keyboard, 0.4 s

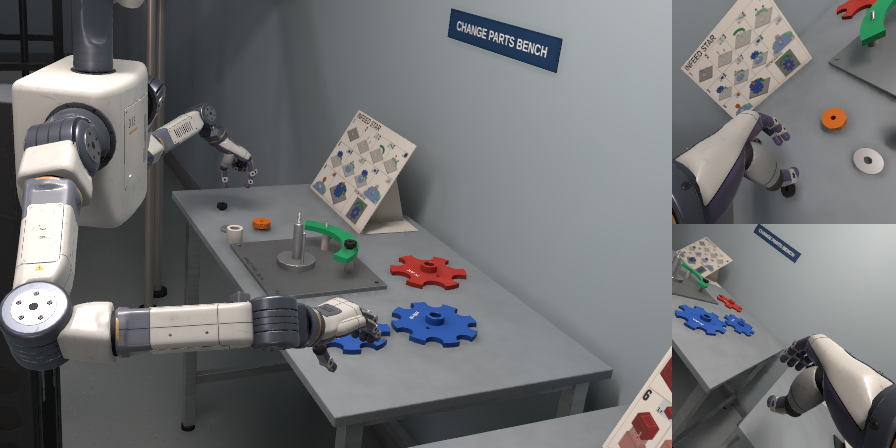R 71 674 1220, 33 86 38, 56 -50 65, 56, tips 15 11 125, 21 82 126, 4 82 125, -12 83 122, -27 85 109. L -221 780 2343, 1 100 0, -94 1 -33, 43, tips 15 -18 125, 23 -76 125, 6 -76 125, -10 -40 66, -21 -39 59. Base. Camera 887, 3 35 94, 100 -8 0

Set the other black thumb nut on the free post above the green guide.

L> a39 f31 w44 q19 x1
